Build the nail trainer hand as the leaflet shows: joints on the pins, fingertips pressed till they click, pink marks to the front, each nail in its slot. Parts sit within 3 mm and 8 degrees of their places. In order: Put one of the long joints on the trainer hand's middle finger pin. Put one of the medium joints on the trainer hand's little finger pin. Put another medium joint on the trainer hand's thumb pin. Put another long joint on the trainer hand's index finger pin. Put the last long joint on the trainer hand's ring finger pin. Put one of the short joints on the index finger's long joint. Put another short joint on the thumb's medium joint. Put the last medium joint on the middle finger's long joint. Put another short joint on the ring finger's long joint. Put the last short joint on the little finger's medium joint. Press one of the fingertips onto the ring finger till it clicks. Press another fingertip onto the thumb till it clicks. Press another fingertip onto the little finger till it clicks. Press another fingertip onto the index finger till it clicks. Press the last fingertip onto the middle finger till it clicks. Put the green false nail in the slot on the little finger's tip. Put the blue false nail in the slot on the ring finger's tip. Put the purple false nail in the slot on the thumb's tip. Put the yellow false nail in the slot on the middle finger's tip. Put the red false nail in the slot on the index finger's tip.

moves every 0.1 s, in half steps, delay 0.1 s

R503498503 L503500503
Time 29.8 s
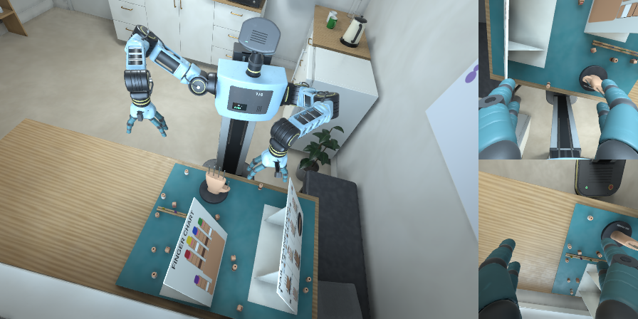C552 R441683418500600500600500500112t519434631i519566631m481566631r481434631e427637493 L556680375500600500400500500112t519566631i519434631m481434631r481566631e608639430

R501500504
R499502503498504494500
R499506503494510487500e481532506
R500514500491518478500e469556508
R505522496488522470500e458584507
R518528486488524462500e455604498 L501498502
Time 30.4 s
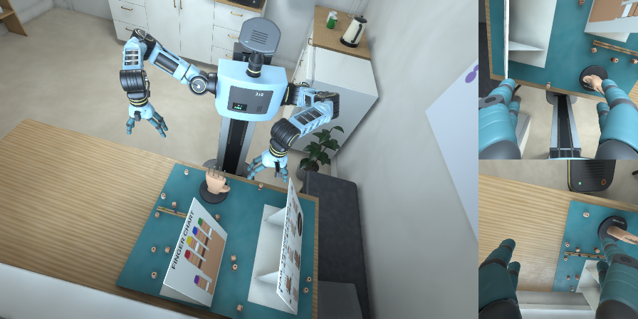C552 R441685418509600496599491493112t519434631i519566631m481566631r481434631e425641495 L556680375500600500400500500112t519566631i519434631m481434631r481566631e608639430

R541532472489522453500e457622476
R572530456492516450500e464632447
R605520443495508451500e477632415
R638502434498498456500e496620384 Le496500499
R666482436499490465500e516598360
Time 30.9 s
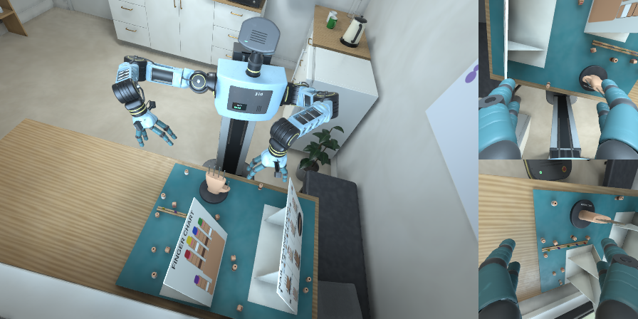C552 R454690410540591487589458483112t519434631i519566631m481566631r481434631e417666488 L556680375500600500400500500112t519566631i519434631m481434631r481566631e608639430

R688462443498482475500e536558345
R697448459498476488500e556522341
R693440480496476499500e565490355
R678438497492478509500e570466372
R653446511492482513500e570454399
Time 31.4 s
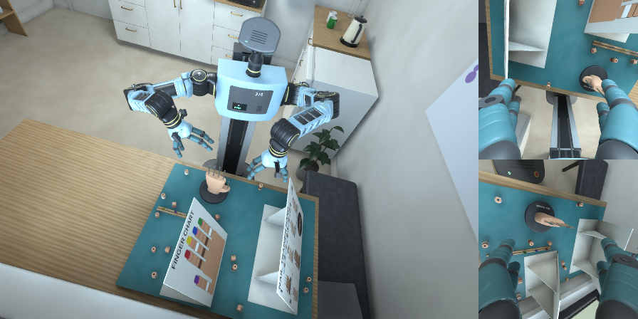C552 R492682399552585494585448494112t519434631i519566631m481566631r481434631e424678457 L556680374500600500400500500112t519566631i519434631m481434631r481566631e608639430

R622456519492484515500e561450423
R590468519492490513500e550460446
R556480516494494508500e532474469
R528490508e515486487
R510496505498498501500e505492496
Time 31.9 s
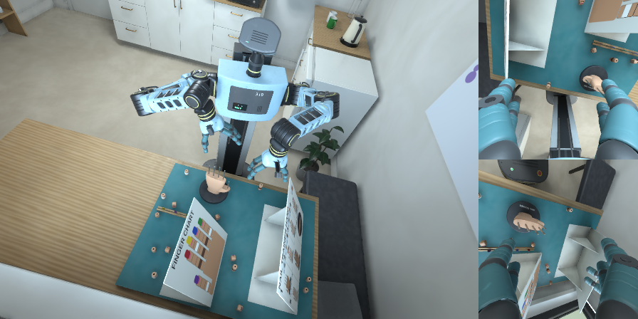C552 R514674402543590494590457504112t519434631i519566631m481566631r481434631e437669441 L556680375500600500400500500112t519566631i519434631m481434631r481566631e608639430

Re500498500
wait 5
R503498503
hold
hold
R501488496t500512500i500488500m500488500r500512500 L523494505499498503500
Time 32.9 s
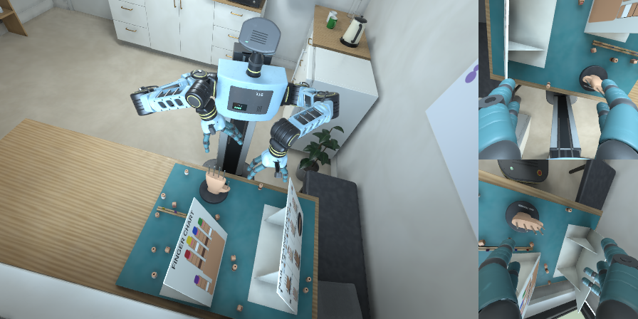C552 R514674402544590493590457505112t519434631i519566631m481566631r481434631e437667440 L556680375500600500400500500112t519566631i519434631m481434631r481566631e608639430

R497482484 L549492507497496503500
R488498464t500511500i500489500m500489500r500511500 L590492511492492507500
R481524447t500510499i500490499m500490499r500510499 L623496515489486510500
R470560434498494507500t500511500i500489500m500489500r500510500 L647500518485482513500
R462586428495486516500t500511500i500489500m500489500r500511500 L658504520484480516500
